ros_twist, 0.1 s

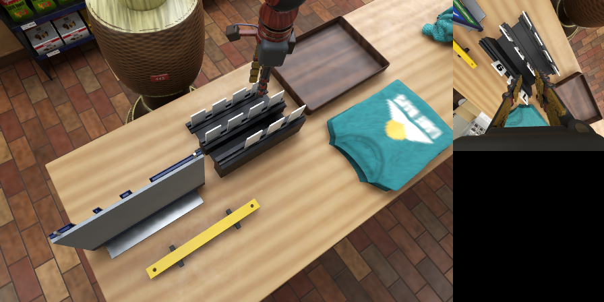R 427 256 1024, -1 0 -100, -98 19 1, 33. Camera 830 49 1627, -37 13 -92, 21 98 6

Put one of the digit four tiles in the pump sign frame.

twist: {linear: {x: 0.049, y: -0.140, z: -0.169}, angular: {x: -0.05, y: 0.04, z: 1.30}}
gripper: {position: 0.032}
